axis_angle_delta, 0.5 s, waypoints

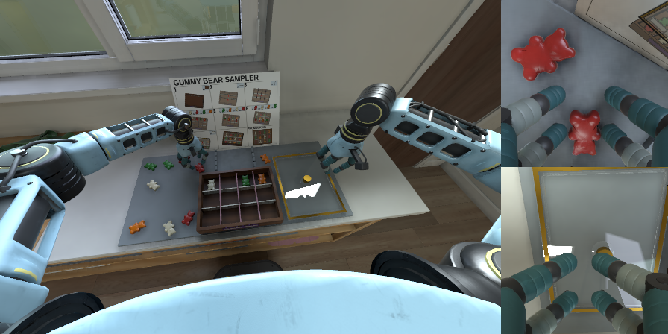R 395 -294 159, 0 0 -100, 0 100 0, 11, tips 19 -13 131, 19 14 131, -19 14 131, -19 -14 131. L 560 172 31, 3 2 -100, 49 -87 0, 31, tips 18 24 131, 19 -23 131, -19 -23 131, -19 23 131. Base. Camera 125 -9 593, 56 -6 -83, -11 -99 0

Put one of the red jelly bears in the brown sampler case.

right position: 0.0 0.0 0.0; gripper: 1.1; thumb: 0.0 0.0 0.0; index: 0.0 -0.1 0.0; middle: 0.0 0.0 0.0; ring: 0.0 0.0 0.0
left position: 0.0 0.0 -1.1; rotation: 0.05 -0.64 0.76 0.2; gripper: 1.4; thumb: 0.0 -0.9 0.0; index: 0.0 0.9 0.0; middle: 0.0 0.8 0.0; ring: 0.0 -0.8 0.0
base: 0.0 0.0 0.0
